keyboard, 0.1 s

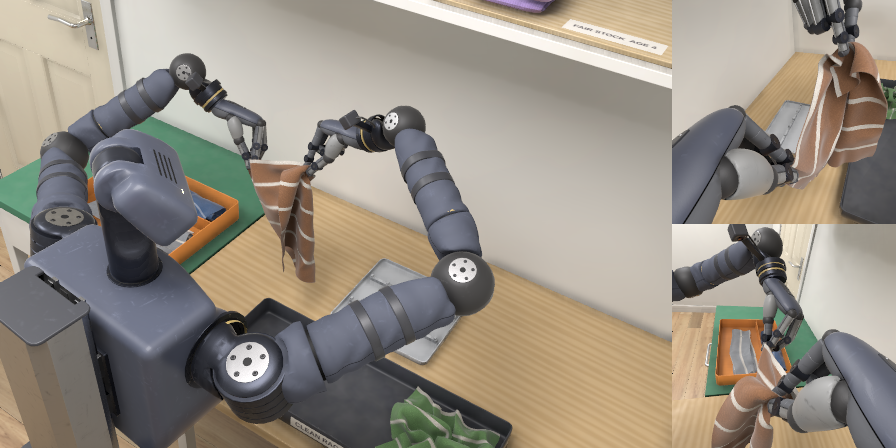R -12 792 1163, -52 85 -6, -44 -21 87, 0, tips 15 38 125, 17 52 126, 6 45 63, -10 43 56, -22 42 51. L -135 860 1268, 14 85 -50, -99 8 -13, 0, tips 16 -45 125, 21 -54 127, 3 -46 124, -12 -47 122, -28 -49 109. Camera 1183, 3 62 78, 100 -5 0

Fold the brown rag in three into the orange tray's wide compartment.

R> f3 w1 k1 e1 L> a3 r8 w3 i3
